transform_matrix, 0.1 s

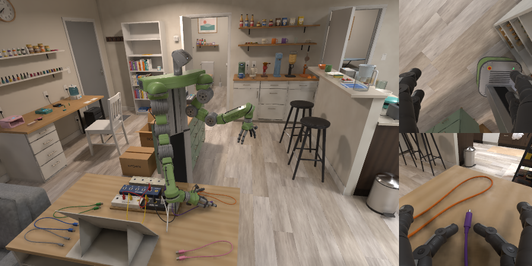R 547 -170 813, 20 85 -48, 97 -23 0, 126, tips 18 -83 143, 18 83 143, -18 20 146, -18 -20 146. L 362 385 980, 0 0 -100, 0 -100 0, 126, tips 18 74 147, 18 -74 147, -18 -74 147, -18 74 147. Base. Camera 1382 -831 1775, -73 54 -43, 61 79 -4
right matrix: 0.112 0.973 0.204 0.547 0.464 -0.233 0.855 -0.170 0.879 -0.001 -0.477 0.813; gripper: 0.126; thumb: 0.018 -0.083 0.143; index: 0.018 0.083 0.143; middle: -0.018 0.020 0.146; ring: -0.018 -0.020 0.146
left matrix: 1.000 -0.001 -0.001 0.362 -0.001 -1.000 0.000 0.385 -0.001 0.000 -1.000 0.980; gripper: 0.126; thumb: 0.018 0.074 0.147; index: 0.018 -0.074 0.147; middle: -0.018 -0.074 0.147; ring: -0.018 0.074 0.147
base: 0.000 0.000 0.000

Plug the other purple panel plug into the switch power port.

right matrix: 0.111 0.972 0.205 0.548 0.464 -0.233 0.855 -0.170 0.879 0.001 -0.477 0.804; index: 0.018 0.082 0.143
left matrix: 1.000 -0.001 -0.001 0.363 -0.001 -1.000 0.001 0.385 -0.001 -0.001 -1.000 0.980
